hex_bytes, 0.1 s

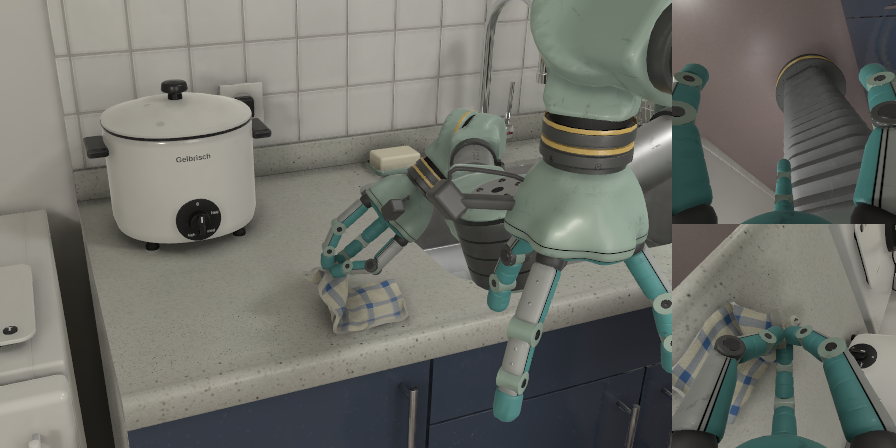R -2 469 907, -73 67 -11, -48 -40 78, 1, tips 0 -8 147, 6 4 148, -8 6 147. L 166 322 487, 0 100 0, -37 0 93, 142, tips 0 82 147, 71 -41 147, -71 -41 147. Camera 1398, 0 41 91, 100 0 0

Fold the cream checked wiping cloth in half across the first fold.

7AF7EC7C777388C7FEAFF800800800800800800800800800800800800800800800000800800800800800800800800800
